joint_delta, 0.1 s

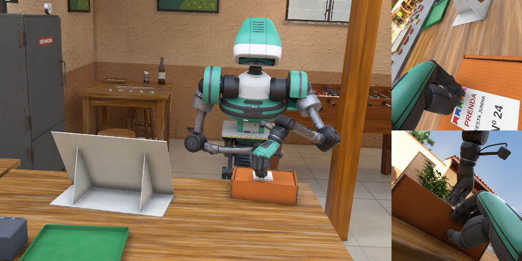R joints 11 15 -70 111 -84 -73 83, 404 47 831, 82 -3 -57, 57 -2 82, 20, tips 15 29 124, 21 64 126, 4 65 126, -13 65 122, -28 67 109. L joints 56 25 -44 98 51 -76 1, 551 25 880, 1 0 -100, -67 74 -1, 0, tips 10 -42 122, 21 -48 125, 3 -52 126, -13 -51 122, -27 -53 109. Torso joints 217. Base. Camera 2127 -80 1461, -96 -9 -26, -10 99 4

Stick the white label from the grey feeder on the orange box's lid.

R500500500500501501500501t500499500i500501500m500501500r500500500l500500500 L497495496481494517489501t501499500i500500500m500502499r500500500 B500500500
